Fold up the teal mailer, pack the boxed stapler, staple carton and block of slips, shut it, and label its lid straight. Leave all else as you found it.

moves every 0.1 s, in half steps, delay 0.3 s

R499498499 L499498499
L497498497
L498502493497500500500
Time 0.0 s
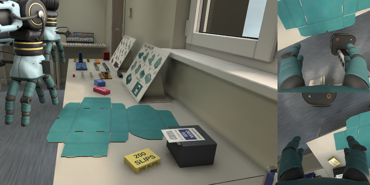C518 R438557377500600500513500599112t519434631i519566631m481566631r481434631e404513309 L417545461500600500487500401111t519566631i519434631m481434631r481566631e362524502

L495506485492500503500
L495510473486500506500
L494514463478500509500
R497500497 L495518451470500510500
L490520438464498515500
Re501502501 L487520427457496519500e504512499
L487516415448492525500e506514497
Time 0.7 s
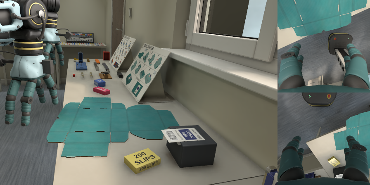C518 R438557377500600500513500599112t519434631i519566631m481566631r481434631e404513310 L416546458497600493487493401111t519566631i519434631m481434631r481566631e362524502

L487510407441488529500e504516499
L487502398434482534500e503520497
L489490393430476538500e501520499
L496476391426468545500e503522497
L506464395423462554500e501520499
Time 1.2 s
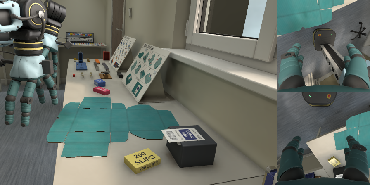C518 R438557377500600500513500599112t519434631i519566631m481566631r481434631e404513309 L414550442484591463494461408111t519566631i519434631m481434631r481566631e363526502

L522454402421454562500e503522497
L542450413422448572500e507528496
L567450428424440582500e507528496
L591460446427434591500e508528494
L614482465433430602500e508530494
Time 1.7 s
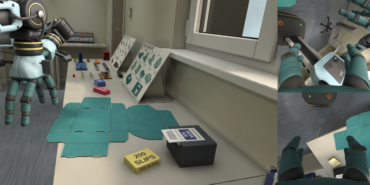C518 R438557377500600500513500599112t519434631i519566631m481566631r481434631e404513309 L414545419473553419530425441111t519566631i519434631m481434631r481566631e364529502

L633514486439426613500e510532493
L646552504444422624500e510530493
L649578521445422633500e510528493
L632568527440430626500e507528493
L605532526434442609500e503532491
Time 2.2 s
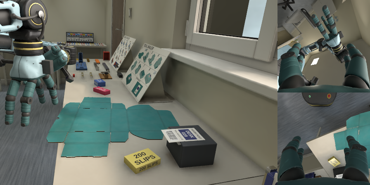C518 R438557377500600500513500599112t519434631i519566631m481566631r481434631e404513309 L433537408501495400587451504111t519566631i519434631m481434631r481566631e366534501

L577496521432454590500e497534492
L554482516431464581500e493538490
L537486511432474579500e488542489
L520498500435484582500e486542489
L504510487441496582500e487540488
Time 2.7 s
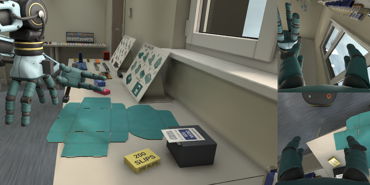C518 R438557377500600500513500599112t519434631i519566631m481566631r481434631e404513309 L460546413557478421579540546111t519566631i519434631m481434631r481566631e367540499

L488518466465512577500e494528492
L469520445507532559500e508510494
L451514436550554532500e524484501
L431508442578570506500e533470504
L416502463588580490500e534460505
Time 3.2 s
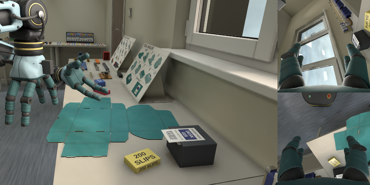C518 R438557377500600500513500599112t519434631i519566631m481566631r481434631e404513309 L466546413575487436536590524111t519566631i519434631m481434631r481566631e365548497

L404502491590584484500
L396504513585582487500
L393516530581574500500
L400534537575554520500e534474494
L416550538571530535500e538486489
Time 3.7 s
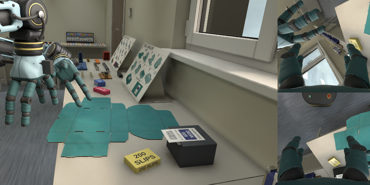C518 R438557377500600500513500599112t519434631i519566631m481566631r481434631e404513309 L452550403541531414543577548111t519566631i519434631m481434631r481566631e370542498

L434556539569506541500e539490488
L450552543569490538500e539490488
L461544549567480531500e537488488
L471534553567474523500e537482488
L481526557563472516500e532484487
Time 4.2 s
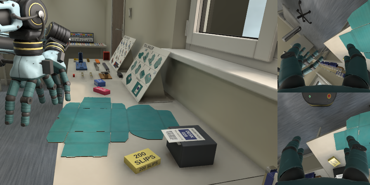C518 R438557377500600500513500599112t519434631i519566631m481566631r481434631e404513309 L432558410504574433555555563111t519566631i519434631m481434631r481566631e376536498

L487516557558470509500e528484488
L491508555554470505500e524482492
L495504551548472502500e524482490
L498498548542474499500e521484490
L499494541537476496500e517486491
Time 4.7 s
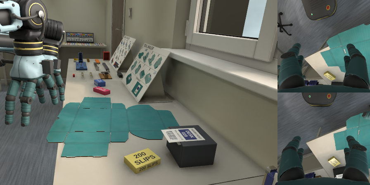C518 R438557377500600500513500599112t519434631i519566631m481566631r481434631e404513309 L425565421497596471535528589111t519566631i519434631m481434631r481566631e382532496

L498494534530480495500e513488493
L498494526523484497500e510492496
L497494517517490497500e507494498
L499496510
L499496504504498499500
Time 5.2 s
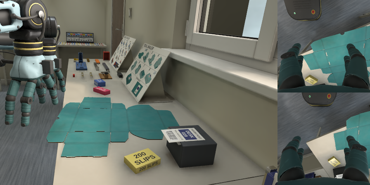C518 R438557377500600500513500599112t519434631i519566631m481566631r481434631e404513309 L425566432500600500517500599111t519566631i519434631m481434631r481566631e385529494

hold
L499498499
hold
hold
hold
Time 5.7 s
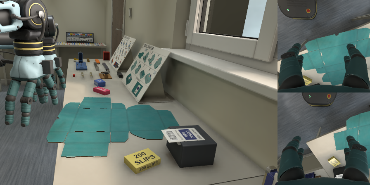C518 R438557377500600500513500599112t519434631i519566631m481566631r481434631e404513309 L425565434501600507513493599111t519566631i519434631m481434631r481566631e386528494

hold
L497498497
L494498497
hold
hold
L499498499
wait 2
B501502503
B505508513
B511518529
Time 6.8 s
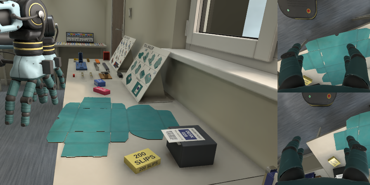C518 R438557377500600500513500599112t519434631i519566631m481566631r481434631e404513309 L425565434501600507513493599111t519566631i519434631m481434631r481566631e386528494

B516529546
B520538559
B523544567
B524545570
L496498499 B523543568
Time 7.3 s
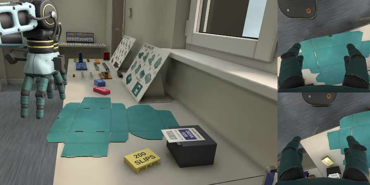C518 R442557390500600500505500600112t519434631i519566631m481566631r481434631e414513322 L425564446500600507505493600111t519566631i519434631m481434631r481566631e382528504

B521538560
B517531548
B511521532
B505510515
hold
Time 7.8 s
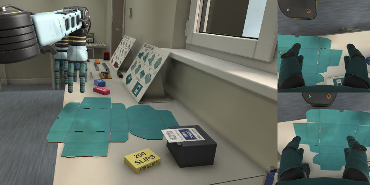C518 R449557440500600499482501598112t519434631i519566631m481566631r481434631e438513365 L419565490499600506481494598111t519566631i519434631m481434631r481566631e364528535

hold
hold
hold
hold
hold
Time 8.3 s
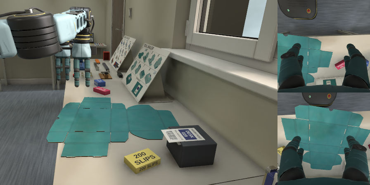C518 R449557451500600500476500597112t519434631i519566631m481566631r481434631e442513376 L416565499498600507476493597111t519566631i519434631m481434631r481566631e358528542

hold
R501510490500502500500 L499510496
R507526484500504500500 L499524499
R515552470500506500500 L499546499
R523572459500510500500 L497564497500498500500
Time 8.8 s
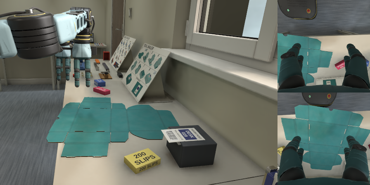C518 R449557452500600500476500597112t519434631i519566631m481566631r481434631e442513376 L416565500498600506476493597111t519566631i519434631m481434631r481566631e358528542

R529588447500512500500 L496578496
R531596444501514499500 L496580496
R530596443501514499500 L497568497
R527592446500512500500e503540450 L497550497501500499500
R522574454500510500500e502528466 L497528497
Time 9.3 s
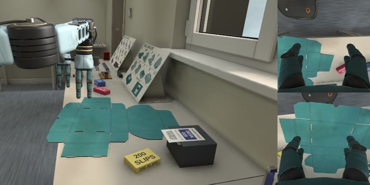C518 R453568446500600500481500598112t519434631i519566631m481566631r481434631e444519370 L416575500498600506475493597111t519566631i519434631m481434631r481566631e356530542

R516554469500508500500
R510530481
hold
R500504494
hold
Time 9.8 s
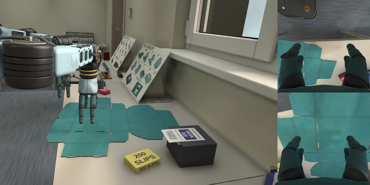C518 R458586437500600500489500599112t519434631i519566631m481566631r481434631e445526361 L416585500498600507475493597111t519566631i519434631m481434631r481566631e355533542

hold
hold
hold
R499498499
R497498497
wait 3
R499510499
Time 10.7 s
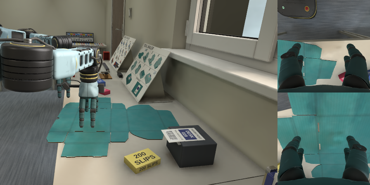C518 R459587436500600500490500600112t519434631i519566631m481566631r481434631e445527360 L416585500498600507475493597111t519566631i519434631m481434631r481566631e355533542

R500522500
R499542501
R500552503
R500554503
R500546500
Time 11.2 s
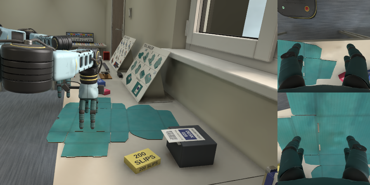C518 R459589436500600500490500600112t519434631i519566631m481566631r481434631e445528360 L416585500498600507475493597111t519566631i519434631m481434631r481566631e355533542

R500532497
R501520493501498499500
R507514476500494500500
R512512459500488500500
R520512442500484500500
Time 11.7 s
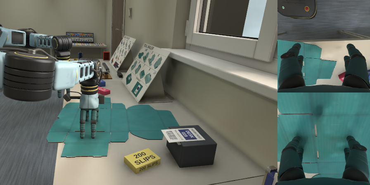C518 R459598436500600500490500599112t519434631i519566631m481566631r481434631e444532362 L416585500498600507475493597111t519566631i519434631m481434631r481566631e355533542

R523512430500482500500i500498501e498496445
R523512430501482501500m500498501e496492443
R520508436501484501500i500497501e495494448
R515496453501488501500i500496502m500497502r500499500
R509482467
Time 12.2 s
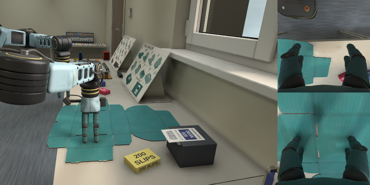C518 R462599428501600500481500598112t519434631i519568630m481568630r481434631e444532355 L415585500499600507475493597111t519566631i519434631m481434631r481566631e355533542

R505468483500496500500i500496502m500496501
R500460492i500498501m500498501
R497466497i500500499m500500499
Ri500501499r500501500
Rm500501499
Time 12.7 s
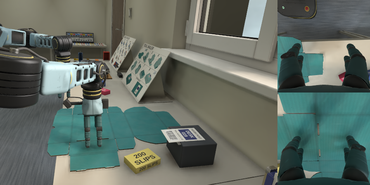C518 R465596420500600500475500597112t519434631i519565632m481565632r481433631e444530347 L416585500498600507475493597111t519566631i519434631m481434631r481566631e355532542

Ri500501500
Ri500501500
hold
R496500490
R491498475
R483496448499500499500
R474494420497500500500
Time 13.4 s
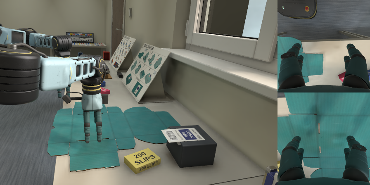C518 R464593420500600500475500597112t519434631i519566631m481565631r481434631e444528347 L416585500498600507475493597111t519566631i519434631m481434631r481566631e355532542

R467492399494502500500
R461492388494502500500
R460492383493502499500e454486400
R460492381e444484399
R461494385493500499500 L500504500
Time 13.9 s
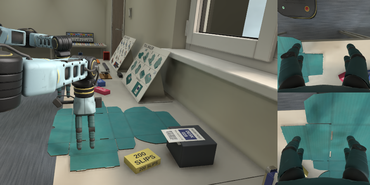C518 R460592407501600498475502597112t519434631i519566631m481565631r481434631e441528336 L416585500498600507475493597111t519566631i519434631m481434631r481566631e355532542

R461502390 L500514500
R466510403494500500500 L501530504
R470524419 L503550506
R475532440 L504560507500502500500
R482538461 L503560506
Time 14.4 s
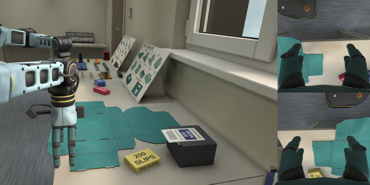C518 R453591384502600495475505597112t519434631i519566631m481565631r481434631e430525316 L416586500498600507475493597111t519566631i519434631m481434631r481566631e355532542

R490532479 L501546504
R496526490 L499532501
R497516497 L499518499
R499508499 L499508499
hold
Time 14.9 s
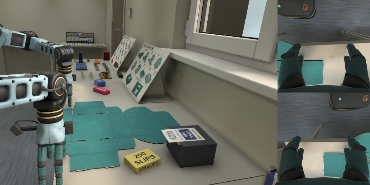C518 R449597374502600494475507597112t519434631i519566631m481565631r481434631e421527307 L417597501498600507476493597111t519566631i519434631m481434631r481566631e355535541

hold
R499500501 L499502496
R497498503 L498500490
R496496507m500499501 L500496483
R496494513 L501494479
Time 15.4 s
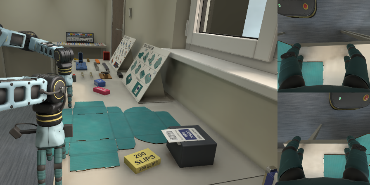C518 R449598373502600495475506597112t519434631i519566631m481567630r481434631e420527307 L417598501499600506476494597111t519566631i519434631m481434631r481566631e355536541

R495494514 L501494479
R496494513 L501494482
R496492510m500501500 L500492489m500498500
R496490507m500503499 L500490492m500497499
R497486506i500504498 L500486494i500496498m500495498
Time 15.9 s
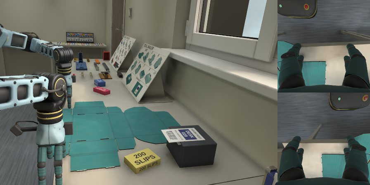C518 R448598375502600494475507597112t519434631i519565632m481565632r481434631e421528308 L417597498498600507476493597111t519566631i519435632m481435632r481566631e357537541

R497482506i500506498m500506498 L501482493i500495498m500494497
R497478506i500507497m500507497 L500478492i500493498m500493497
R496474507i500508497m500508497 L501474490i500492497m500491496
R495472511i500509496m500509496 L501472487i500491497m500490496
R495472514i500510496m500510496 L503472486i500490496m500489496
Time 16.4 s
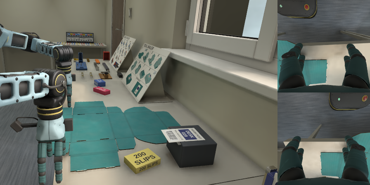C518 R448595376502600493475507597111t519434631i519562633m481562633r481434631e422527308 L417595497498600507475493597111t519566631i519439633m481439633r481566631e358537540

R495472517m500511495 L503472483i500489495
R492472520i500512495m500512495 L504472479i500488495m500487495
R492474523i500513494m500513494 L504474476i500487494m500486494
R492480520i500514494m500514494 L504480479i500486494m500485494
R500500497i500515494m500515494 L497502503i500485494m500484493
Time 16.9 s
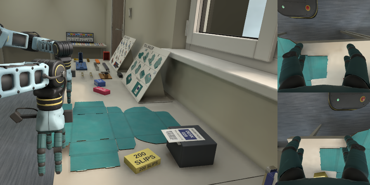C518 R447590378502600493475507597111t519434631i519561633m481561633r481434631e423526309 L418590495498600507475493597111t519566631i519439633m481439633r481566631e360536540

R506526470i500515493m500515493 L492526528i500484493
R509554459i500515493m500514493 L488554538m500484492
R508568466m500512494e486512489 L489566534i500488494
R502554480i500508496m500508496 L493552519
Ri500506497m500506497 L496530507i500493497m500493496
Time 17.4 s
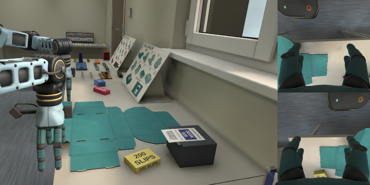C518 R448589377502600494475506597112t519434631i519568630m481568630r481434631e423525309 L417589496499600506475494597111t519566631i519432630m481433631r481566631e360536540

R499510499i500505498m500505498 Li500496498m500495497
Ri500503499m500503499 Li500497499m500496498
Ri500502500m500502500 Li500499499m500498499
Ri500501500m500501500 Li500499500m500499500
R499502499i500500501m500499500 L497502500i500501500m500500501
